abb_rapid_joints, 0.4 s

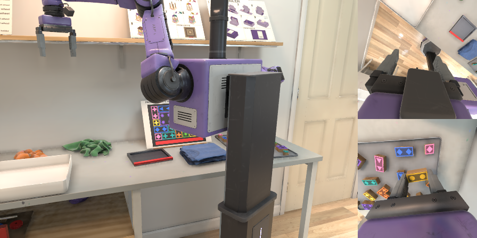R joints 115 90 40 82 73 77 -97, 397 -612 88, 1 1 -100, 91 -41 0, 50. L joints 159 -15 -48 83 63 -114 -6, 442 408 539, 0 0 -100, 0 -100 0, 94. Torso joints 829. Base. Camera -539 753 526, 70 -67 -23, -69 -72 0
T_ROB_R: MoveAbsJ [115.0,89.7,40.5,81.6,72.6,77.1,-97.0], vmax, fine, tool0;
T_ROB_R: g_MoveTo 50.4;
T_ROB_L: MoveAbsJ [158.9,-15.5,-48.3,83.1,63.3,-114.0,-5.6], vmax, fine, tool0;
T_ROB_L: g_MoveTo 94.0;
Set_torso [828.7];
Set_base [0.0,0.0,0.0];

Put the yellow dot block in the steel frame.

T_ROB_R: MoveAbsJ [118.4,95.6,42.6,106.4,56.8,85.8,-62.2], vmax, fine, tool0;
T_ROB_R: g_MoveTo 44.6;
T_ROB_L: MoveAbsJ [158.9,-15.5,-48.3,83.2,63.3,-113.9,-5.6], vmax, fine, tool0;
